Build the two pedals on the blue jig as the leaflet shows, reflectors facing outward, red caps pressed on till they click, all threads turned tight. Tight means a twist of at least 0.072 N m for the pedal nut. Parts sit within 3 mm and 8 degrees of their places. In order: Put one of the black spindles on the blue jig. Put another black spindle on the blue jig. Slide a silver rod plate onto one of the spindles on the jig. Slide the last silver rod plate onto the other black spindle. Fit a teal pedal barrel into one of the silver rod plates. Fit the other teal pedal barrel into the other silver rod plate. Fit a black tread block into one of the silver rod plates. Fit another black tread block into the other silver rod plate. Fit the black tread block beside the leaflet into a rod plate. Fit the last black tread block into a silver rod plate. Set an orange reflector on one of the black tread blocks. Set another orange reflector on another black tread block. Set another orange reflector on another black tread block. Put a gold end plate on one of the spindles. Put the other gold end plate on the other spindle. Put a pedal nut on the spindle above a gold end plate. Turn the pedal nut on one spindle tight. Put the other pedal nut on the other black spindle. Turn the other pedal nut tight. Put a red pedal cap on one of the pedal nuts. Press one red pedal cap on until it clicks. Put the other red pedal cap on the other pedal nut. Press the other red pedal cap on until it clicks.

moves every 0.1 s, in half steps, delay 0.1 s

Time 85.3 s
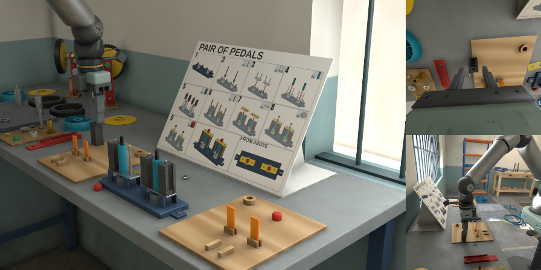C518 R429597568500600500568500427042e397480506

R500536500
R500526500
R501514498
hold
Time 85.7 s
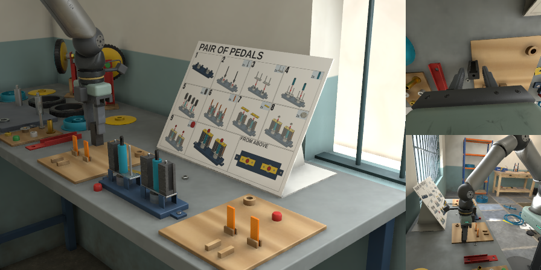C518 R429603568500600500568500427042e399483508

R502502501
hold
R500500500
R500498500500502500460
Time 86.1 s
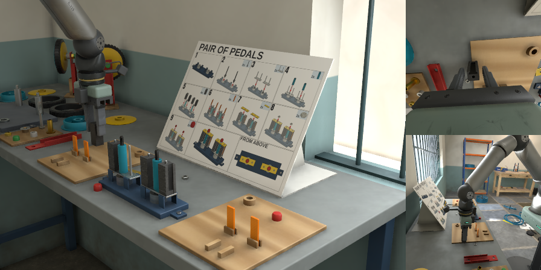C518 R429603568500600500568500427042e399483509

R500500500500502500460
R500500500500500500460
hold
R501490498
